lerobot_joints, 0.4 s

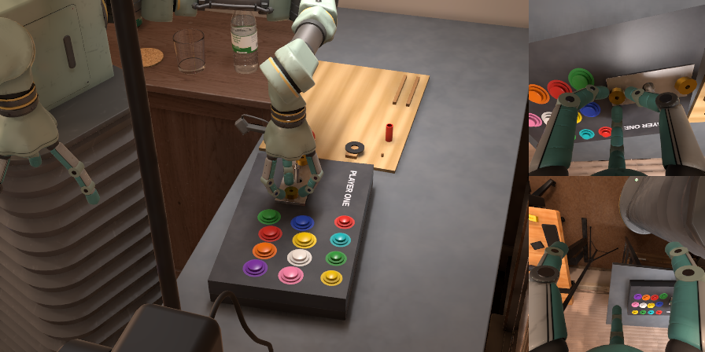R joints 103 42 -72 138 -107 125 146, 305 -169 274, 0 0 -100, 0 100 0, 142, tips 0 -82 147, 71 41 147, -71 41 147. L joints 78 51 -83 118 -134 111 168, 432 244 86, 0 0 -100, -75 66 0, 28, tips 0 22 146, 19 -11 146, -19 -11 146. Torso joints 410. Base. Camera 1208 -625 1022, -55 57 -61, 74 67 -5
{"right_j1.pos": 103.0, "right_j2.pos": 42.2, "right_j3.pos": -71.6, "right_j4.pos": 137.9, "right_j5.pos": -106.8, "right_j6.pos": 124.9, "right_j7.pos": 146.1, "right_grip.pos": 100, "right_thumb_x.pos": 0.0, "right_thumb_y.pos": -81.8, "right_thumb_z.pos": 146.7, "right_index_x.pos": 70.7, "right_index_y.pos": 40.8, "right_index_z.pos": 146.7, "right_middle_x.pos": -70.7, "right_middle_y.pos": 40.8, "right_middle_z.pos": 146.7, "left_j1.pos": 77.8, "left_j2.pos": 51.5, "left_j3.pos": -83.4, "left_j4.pos": 117.6, "left_j5.pos": -134.2, "left_j6.pos": 110.9, "left_j7.pos": 168.5, "left_grip.pos": 20, "left_thumb_x.pos": 0.0, "left_thumb_y.pos": 21.8, "left_thumb_z.pos": 146.0, "left_index_x.pos": 19.2, "left_index_y.pos": -10.7, "left_index_z.pos": 146.1, "left_middle_x.pos": -19.4, "left_middle_y.pos": -10.9, "left_middle_z.pos": 146.5, "t1.pos": 409.8, "forward.pos": 0.0, "left.pos": 0.0, "turn_left.pos": 0.0}

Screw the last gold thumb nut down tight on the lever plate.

{"right_j1.pos": 103.0, "right_j2.pos": 42.2, "right_j3.pos": -71.6, "right_j4.pos": 137.9, "right_j5.pos": -106.8, "right_j6.pos": 124.9, "right_j7.pos": 146.1, "right_grip.pos": 100, "right_thumb_x.pos": 0.0, "right_thumb_y.pos": -81.8, "right_thumb_z.pos": 146.7, "right_index_x.pos": 70.7, "right_index_y.pos": 40.8, "right_index_z.pos": 146.8, "right_middle_x.pos": -70.7, "right_middle_y.pos": 40.8, "right_middle_z.pos": 146.8, "left_j1.pos": 80.2, "left_j2.pos": 51.6, "left_j3.pos": -87.8, "left_j4.pos": 117.6, "left_j5.pos": -132.1, "left_j6.pos": 106.9, "left_j7.pos": 149.1, "left_grip.pos": 14, "left_thumb_x.pos": 0.0, "left_thumb_y.pos": 15.8, "left_thumb_z.pos": 147.0, "left_index_x.pos": 14.5, "left_index_y.pos": -8.2, "left_index_z.pos": 147.1, "left_middle_x.pos": -17.4, "left_middle_y.pos": -10.9, "left_middle_z.pos": 146.7, "t1.pos": 409.6, "forward.pos": 0.0, "left.pos": -0.1, "turn_left.pos": 0.0}
